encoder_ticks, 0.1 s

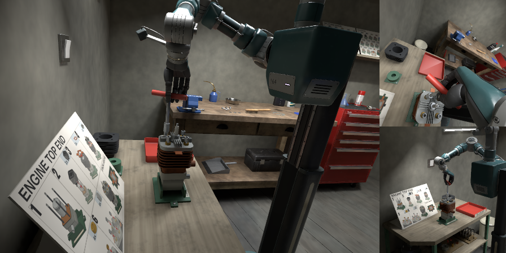R joints 116 14 -119 99 -68 100 3, 463 -48 1131, 6 4 -100, -30 -95 -6, 3, tips 15 35 124, 21 55 126, 4 52 125, -12 47 122, -27 52 109. Torso joints 818. Base. Camera 574 645 1265, -26 -92 -30, -97 23 12
3364,2207,698,3178,1272,3183,2082,3,15,35,124,21,55,126,4,52,125,-12,47,122,-27,52,109,818,0,0,2048

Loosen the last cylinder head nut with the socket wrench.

3361,2205,697,3177,1270,3181,2083,0,16,47,121,20,47,123,4,51,125,-12,46,121,-28,51,109,818,0,0,2048
